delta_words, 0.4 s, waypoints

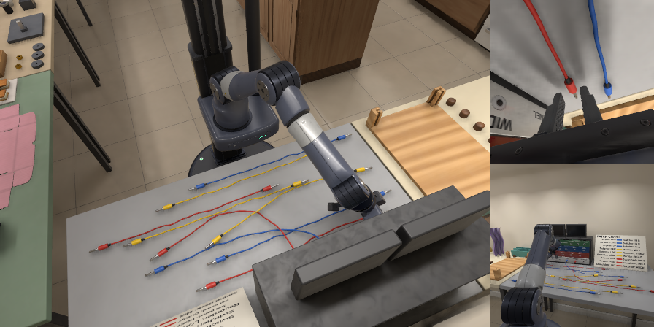R 345 852 407, 56 82 15, -26 0 97, 26. Base. Camera 886, -5 82 58, 100 6 0

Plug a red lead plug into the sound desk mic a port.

R right 5 down 17 away 2 tipaway 0
